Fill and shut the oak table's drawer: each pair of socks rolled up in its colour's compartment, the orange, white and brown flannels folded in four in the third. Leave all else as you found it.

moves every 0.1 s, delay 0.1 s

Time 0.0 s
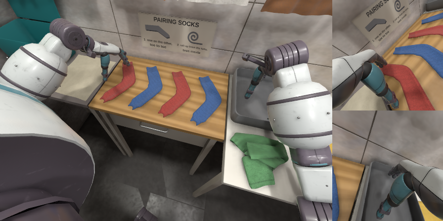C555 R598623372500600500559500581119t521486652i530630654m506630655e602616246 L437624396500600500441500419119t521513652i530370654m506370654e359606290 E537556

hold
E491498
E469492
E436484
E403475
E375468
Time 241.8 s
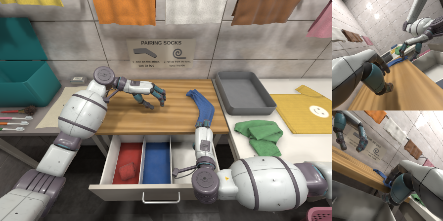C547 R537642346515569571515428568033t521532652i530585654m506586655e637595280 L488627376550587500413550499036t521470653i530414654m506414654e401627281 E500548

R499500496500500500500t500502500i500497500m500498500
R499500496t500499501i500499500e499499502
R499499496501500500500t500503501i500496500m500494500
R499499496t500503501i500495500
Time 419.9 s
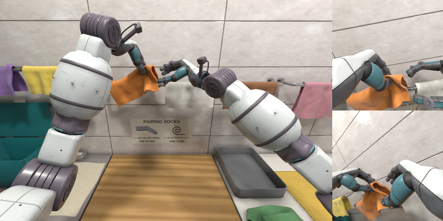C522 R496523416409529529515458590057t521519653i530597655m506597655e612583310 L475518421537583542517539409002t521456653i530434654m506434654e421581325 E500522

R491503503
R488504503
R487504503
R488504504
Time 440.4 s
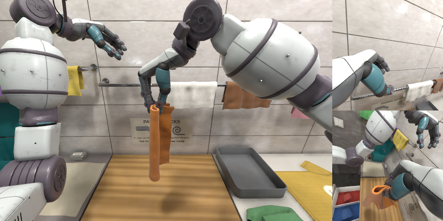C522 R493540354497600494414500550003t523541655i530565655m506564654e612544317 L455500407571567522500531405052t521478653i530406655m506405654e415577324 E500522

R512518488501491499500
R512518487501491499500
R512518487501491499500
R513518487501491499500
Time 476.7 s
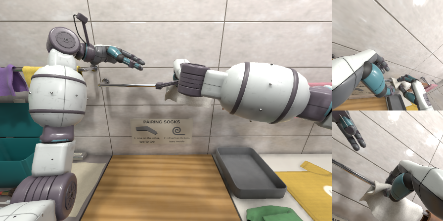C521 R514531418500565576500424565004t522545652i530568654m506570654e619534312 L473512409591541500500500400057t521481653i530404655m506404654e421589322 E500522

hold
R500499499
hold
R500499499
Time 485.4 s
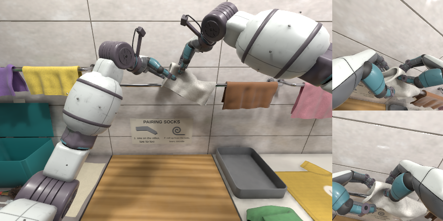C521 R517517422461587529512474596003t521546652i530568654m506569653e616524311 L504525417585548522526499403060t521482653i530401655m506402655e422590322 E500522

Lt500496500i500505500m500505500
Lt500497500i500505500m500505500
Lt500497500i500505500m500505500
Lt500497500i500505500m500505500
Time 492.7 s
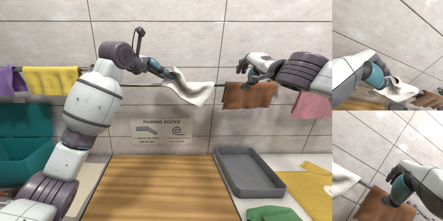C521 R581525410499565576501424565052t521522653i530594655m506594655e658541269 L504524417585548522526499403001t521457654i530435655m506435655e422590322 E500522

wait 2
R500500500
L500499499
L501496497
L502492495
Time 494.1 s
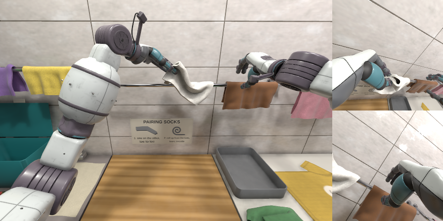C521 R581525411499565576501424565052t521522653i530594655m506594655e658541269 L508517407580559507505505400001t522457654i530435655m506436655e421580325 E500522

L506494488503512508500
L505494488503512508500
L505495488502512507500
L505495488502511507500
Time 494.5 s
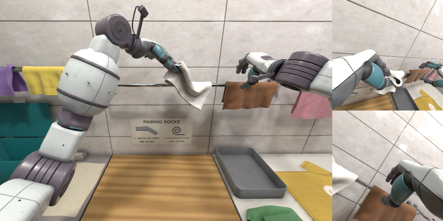C521 R581525411499565576501424565052t521522653i530594655m506594655e658540270 L509515402574567497489508401001t522457654i530435655m506436655e421574327 E500522

L505497487502511508500
L504498486502511509500
L503501483502510510500
L502502481502509510500
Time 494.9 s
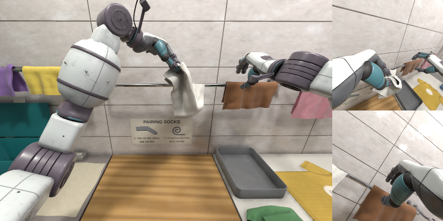C521 R581525411500565576501424565052t521522653i530594655m506594655e658541269 L511515396564576488472509404001t522457654i529435655m506436654e421568328 E500522

L501504479503509510500
L500505479503509511500
L500505479502509511500
L501505479502509511500
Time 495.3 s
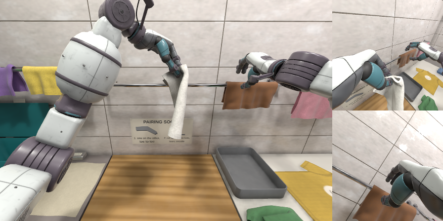C521 R581525411499565576501424565052t521522653i530594655m506594655e658541270 L511517387550585485459508409001t522457654i529435655m506436654e420565328 E500522

L501507479503509511500
L501507479503509510500
L502508479503510509500e490490499
L503510479504510508500e482488497
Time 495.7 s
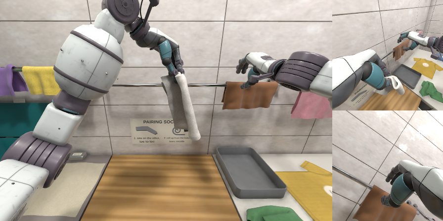C521 R581525411499565576501424565052t521522653i530594655m506594655e658541269 L511520378535592483447505415001t522457654i529435655m506436654e418562328 E500522

L502512480504511508500e486493497
L503514480504511507500e493500498
L505514481505511507500e490499497
L505515481505511507500e485493496
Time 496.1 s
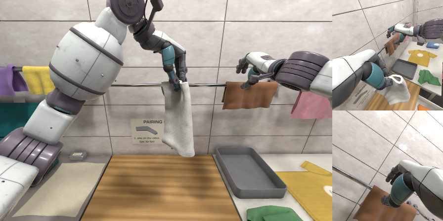C521 R581525410499565576501424565052t521522653i530594655m506594655e658541270 L512526369522597486434504425001t523457654i529435655m506436654e413560327 E500522

L504514480504512507500e488494497
L503514479504512506500
L504514480504511506500
L505515481504511505500
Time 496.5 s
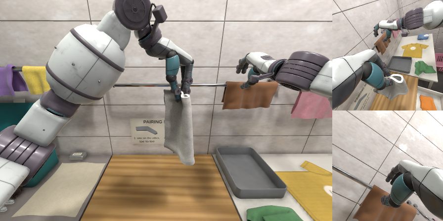C521 R581525410499565576501424565052t521522653i530594655m506594655e658540270 L512532361510599490422502437001t523457654i529435655m506437654e410559326 E500522

L507516482503510504500
L507517483502510502500
L508517483501510501500
L508518484501510501500
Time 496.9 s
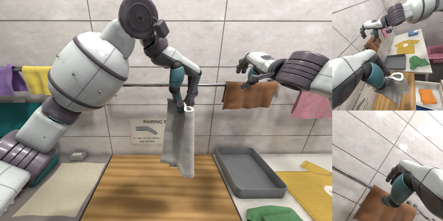C521 R581525410499565576501424565052t521522653i530594655m506594655e658540269 L515539353504600494414501449001t523457654i529435655m506437654e410564326 E500522

L508518484501510501500
L508518484501510501500
L509518483501510501500
L509518483502510500500m500503499
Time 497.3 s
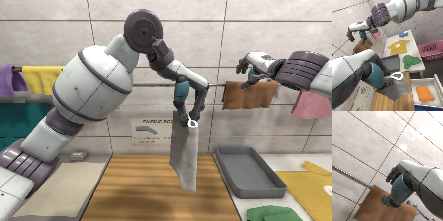C521 R581525410499565576501424565052t521522653i530594655m506594655e658540269 L518546346502600496407500462001t523457654i529435655m506437654e411569325 E500522

L508518484501510500500
L508518484501510501500
L508517484501510501500
L508517484501509501500
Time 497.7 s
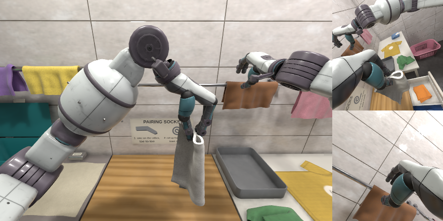C521 R581525410499565576501424565052t521522653i530594655m506594655e658540269 L522554339501600498403500476001t524457654i529435655m506437654e413575324 E500522

L507514487501507500500
L505511490501506500500
L502506495
hold
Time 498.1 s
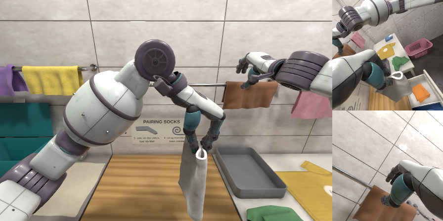C521 R581525410499565576501424565052t521522653i530594655m506594655e658540270 L524559335500600500401500486001t524457654i529435655m506437654e414579323 E500522

hold
hold
hold
hold
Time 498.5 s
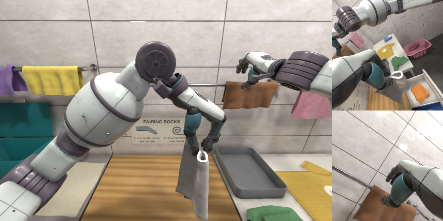C521 R581525410499565576501424565052t521522653i530594655m506594655e658540269 L524560334500600500401500486001t524457654i529435655m506437654e414579323 E500522

hold
E500507
E500530
E500561
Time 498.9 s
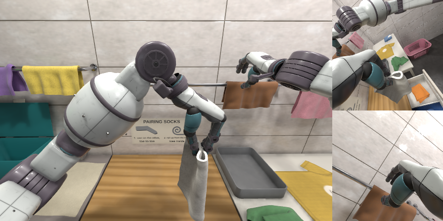C522 R581524410499565576501424565052t521522653i530594655m506594655e658540270 L524559335500600500401500486001t524457654i529435655m506437654e414579323 E500523

E500590
E500601
E500591
E500562
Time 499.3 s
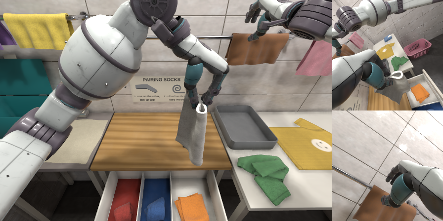C542 R581517414499565576500424565052t521522653i530594655m506594655e658533273 L524552337500600500401500486001t524457654i529435655m506437654e413571326 E500543

hold
hold
hold
hold
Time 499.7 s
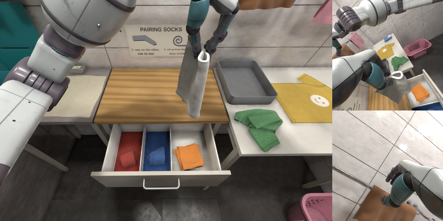C551 R580514416499565576500424565052t521522653i530594655m506594655e658530276 L524549340500600500401500486001t524457654i529435655m506437654e413568328 E500552

hold
hold
hold
hold
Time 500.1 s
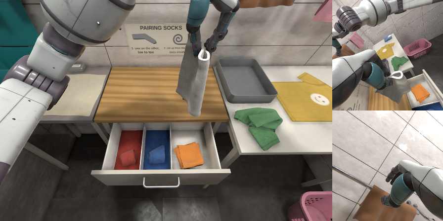C552 R580514416499565576500424565052t521522653i530594655m506594655e658530276 L524549340500600500401500486001t524457654i529435655m506437654e413568328 E500552

hold
hold
hold
hold
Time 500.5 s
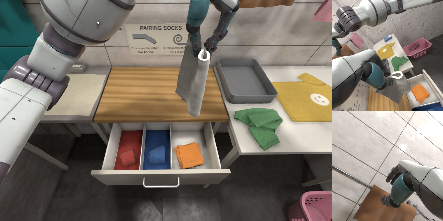C552 R580514416499565576500424565052t521522653i530594655m506594655e658530276 L524549340500600500401500486001t524457654i529435655m506437654e413568328 E500552

hold
hold
Le498496500
Le488485500
Le478473499
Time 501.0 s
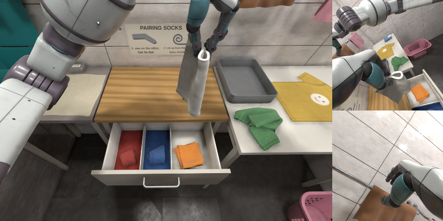C552 R580514416499565576500424565052t521522653i530594655m506594655e658530276 L524549340500600500401500486001t524457654i529435655m506437654e411566328 E500552

Le475467498
Le474466497
L500500500e477466497
Le479466496
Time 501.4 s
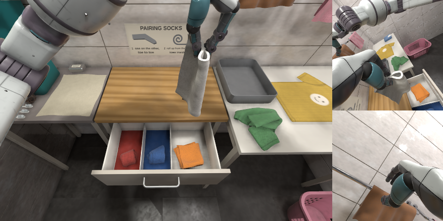C552 R580514416499565576500424565052t521522653i530594655m506594655e658530276 L524549340500600500401500486001t524457654i529435655m506437654e401552327 E500552

Le481466495
Le483466494
Le483466493
Le488472494
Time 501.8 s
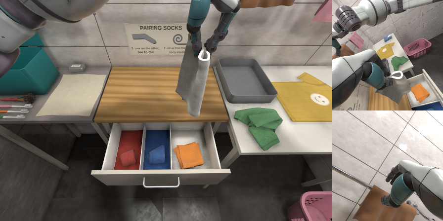C552 R580514416499565576500424565052t521522653i530594655m506594655e658530276 L524549340500600500401500486001t524457654i529435655m506437654e394537325 E500552

hold
hold
hold
hold
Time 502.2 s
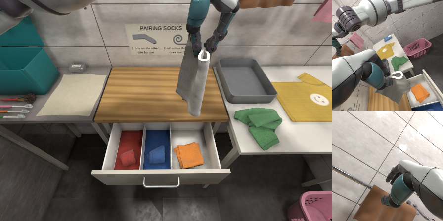C552 R580514416499565576500424565052t521522653i530594655m506594655e658530276 L524549340500600500401500485001t524457654i529435655m506437654e392534324 E500552

hold
hold
hold
hold
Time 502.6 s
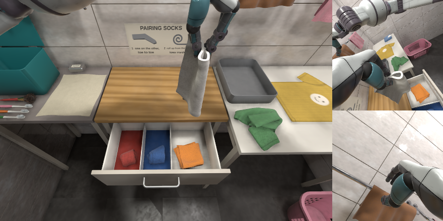C552 R580514416499565576500424565052t521522653i530594655m506594655e658530276 L524549340500600500401500485001t524457654i529435655m506437654e392534324 E500552

hold
L502506498500501500500
L505512495500502500500
L509520493500502500500
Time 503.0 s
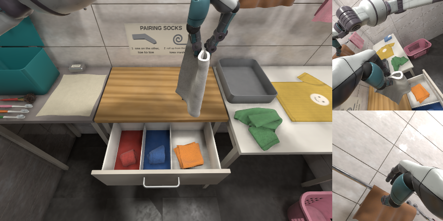C552 R580514416499565576500424565052t521522653i530594655m506594655e658530276 L525552339500600500401500487001t524457654i529435655m506437654e393536324 E500552

L511524491500503500500
L512528490500503500500e507513503
L512528491500503500500e507512503
L511528490500503500500e506514502
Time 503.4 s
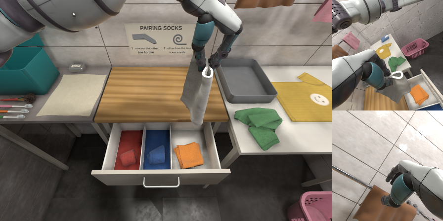C552 R580514416499565576500424565052t521522653i530594655m506594655e658530276 L529561336500600500400500490001t524457654i529435655m506437654e395541325 E500552

L511527490500504500500e507515502
L512527490500504500500e507515502
L512528490500503500500
L512528490500503500500
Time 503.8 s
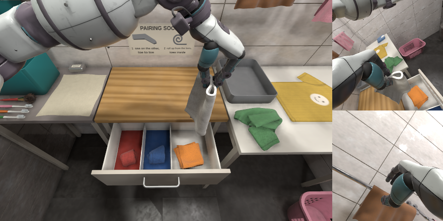C552 R580514416499565576500424565052t521522653i530594655m506594655e658530276 L534575331499600500400499496001t524457654i529435655m506437654e399547326 E500552

L511528491500503499500
L510528492
L508529494500502500500
L506529496e503514499
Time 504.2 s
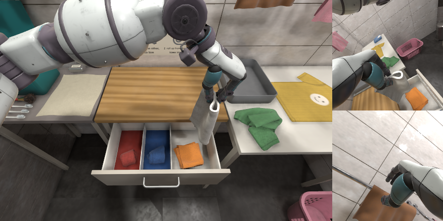C552 R580515416499565576500424565052t521522653i530594655m506594655e658530276 L538585328500600500400500499000t524457654i529435655m506438654e402555327 E500552

L504531497e501515498
L504531498e500517497
L504531498e501518497
L503531499e500517496
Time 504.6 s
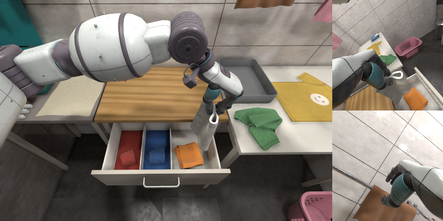C552 R580514416499565576500424565052t521522653i530594655m506594655e658530276 L540598327500600500400500500000t524457654i529435655m506438654e402562326 E500552

L503532498
L503531498
L504531498
L504531498
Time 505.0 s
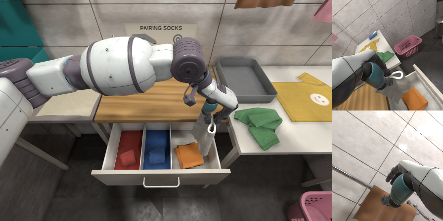C552 R580514416499565576500424565052t521522653i530594655m506594655e658530276 L542611326500600499400500500000t524457654i529435655m506438654e403570324 E500552

L504530499
L502525499
L502518499e500507498
L501509499
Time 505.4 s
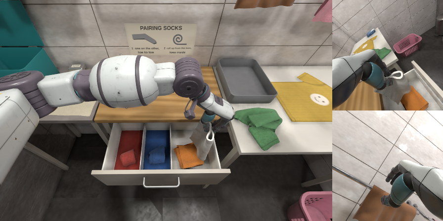C552 R580514416499565576500424565052t521522653i530594655m506594655e658530276 L543623325500600499400500500000t524457654i529435655m506438654e404575322 E500552

hold
hold
hold
hold
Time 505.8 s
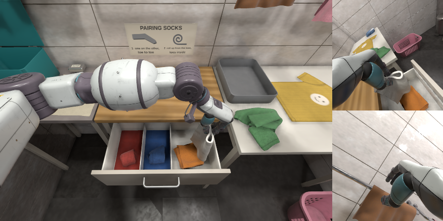C552 R580514416499565576500424565052t521522653i530594655m506594655e658530276 L543624325500600500400500500000t524457654i529435655m506438654e404575322 E500552

hold
hold
hold
hold
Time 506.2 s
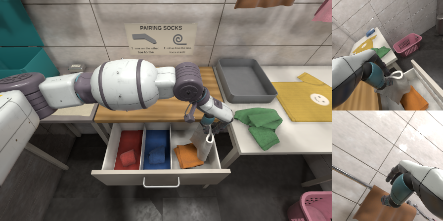C552 R580514416499565576500424565052t521522653i530594655m506594655e658530276 L543624325500600500400500500000t524457654i529435655m506438654e404575322 E500552

hold
hold
hold
L499503500500501500500
L498506500500503500500
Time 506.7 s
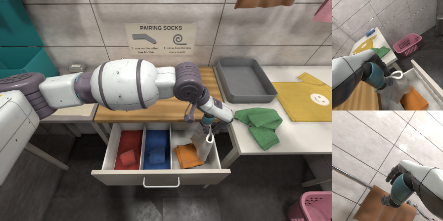C552 R580514416499565576500424565052t521522653i530594655m506594655e658530276 L543624325500600500400500500000t524457654i529435655m506438654e404575322 E500552

L496509500500504500500
L495510500500504500500
L493510500500504500500
L491510501
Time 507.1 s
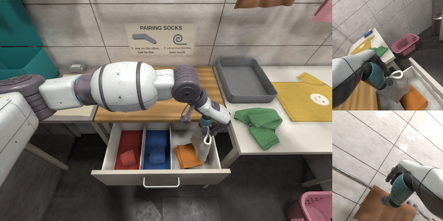C552 R580514416499565576500424565052t521522653i530594655m506594655e658530276 L541628325500600500400500505000t524457654i529435655m506438654e402577321 E500552

L489509500500501500500
L489509500500501500500
L489508500
L489508500500501500500
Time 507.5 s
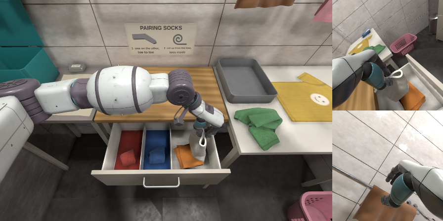C552 R580514416499565576500424565052t521522653i530594655m506594655e658530276 L537632325500600500400500507000t524457654i529435655m506438654e398578318 E500552

L489508500
L489508500
L489509500
L489509500
